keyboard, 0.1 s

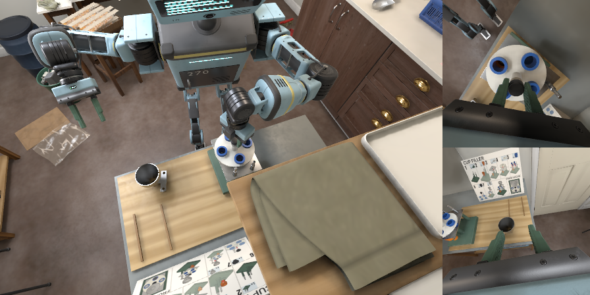R -413 563 389, 30 66 -68, -91 0 -41, 50. L 49 679 382, 0 100 0, 71 0 -71, 30. Base. Camera 900, 0 89 46, 100 0 0

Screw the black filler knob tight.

L> q6 z10
